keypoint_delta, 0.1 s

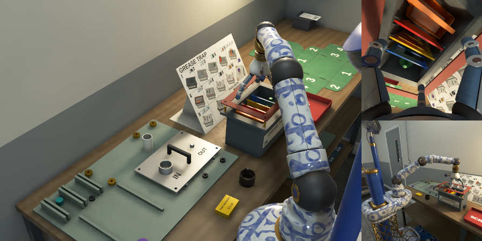R 295 855 1365, 0 100 0, -80 0 60, 142, tips 0 -81 145, 77 44 143, -77 44 142. Base. Camera 1057, 0 59 81, 100 1 0

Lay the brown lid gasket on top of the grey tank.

R502508500499501498499501498t500484493i499509499m499511498 B500500500
